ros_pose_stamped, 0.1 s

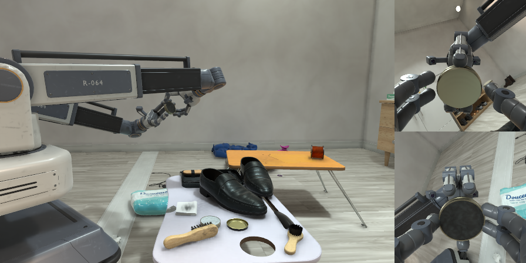R 656 -26 557, -5 90 -44, 69 -29 -67, 47, tips 0 -31 145, 12 32 146, -12 32 147. L 655 -8 546, 7 -90 43, -72 -35 -61, 59, tips 0 38 145, 12 -38 147, -12 -38 147. Camera -79 -808 608, 75 65 -14, 66 -76 0
right_pose: {position: {x: 0.6561, y: -0.0255, z: 0.5569}, orientation: {x: -0.783, y: -0.325, z: -0.176, w: 0.501}}
right_gripper: {position: 0.0465}
right_thumb: {thumb_x: 0.0000, thumb_y: -0.0312, thumb_z: 0.1453}
right_index: {index_x: 0.0115, index_y: 0.0324, index_z: 0.1464}
right_middle: {middle_x: -0.0115, middle_y: 0.0324, middle_z: 0.1467}
left_pose: {position: {x: 0.6547, y: -0.0081, z: 0.5462}, orientation: {x: 0.235, y: -0.479, z: 0.786, w: 0.312}}
left_gripper: {position: 0.0592}
left_thumb: {thumb_x: 0.0000, thumb_y: 0.0385, thumb_z: 0.1454}
left_index: {index_x: 0.0115, index_y: -0.0377, index_z: 0.1466}
left_middle: {middle_x: -0.0115, middle_y: -0.0380, middle_z: 0.1465}

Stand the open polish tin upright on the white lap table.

right_pose: {position: {x: 0.6561, y: -0.0256, z: 0.5569}, orientation: {x: -0.783, y: -0.325, z: -0.176, w: 0.501}}
right_gripper: {position: 0.0318}
right_thumb: {thumb_x: 0.0000, thumb_y: -0.0175, thumb_z: 0.1416}
right_index: {index_x: 0.0115, index_y: 0.0209, index_z: 0.1444}
right_middle: {middle_x: -0.0115, middle_y: 0.0209, middle_z: 0.1447}
left_pose: {position: {x: 0.6547, y: -0.0082, z: 0.5463}, orientation: {x: 0.235, y: -0.479, z: 0.786, w: 0.312}}
left_gripper: {position: 0.0642}
left_thumb: {thumb_x: 0.0000, thumb_y: 0.0415, thumb_z: 0.1453}
left_index: {index_x: 0.0115, index_y: -0.0406, index_z: 0.1466}
left_middle: {middle_x: -0.0115, middle_y: -0.0403, middle_z: 0.1465}
